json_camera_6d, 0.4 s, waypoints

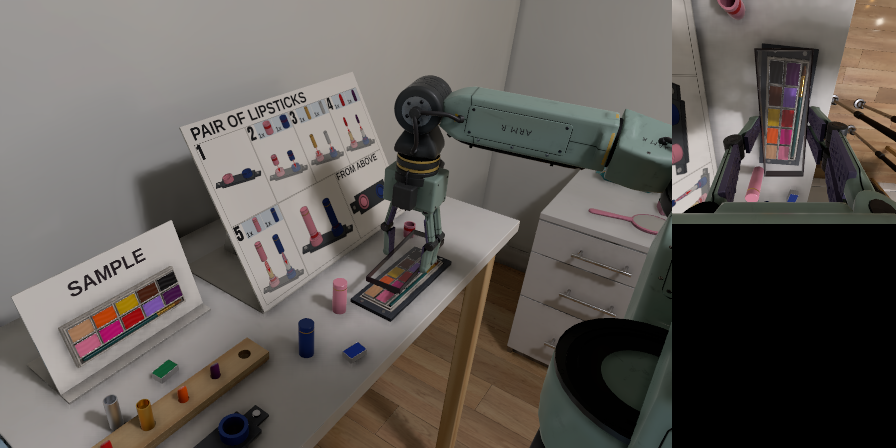R 119 44 855, -2 86 51, 84 29 -46, 59. Base. Camera 529, 2 -86 -51
{"arm": {"position": [0.119, 0.044, 0.855], "rotation": [0.544, -0.422, 0.726, 0.839, 0.291, -0.460], "gripper": 0.059}, "base": [0.000, 0.000, 0.000]}

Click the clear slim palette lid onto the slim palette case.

{"arm": {"position": [0.116, 0.063, 0.860], "rotation": [0.613, -0.383, 0.690, 0.789, 0.327, -0.520], "gripper": 0.056}, "base": [0.000, 0.000, 0.000]}
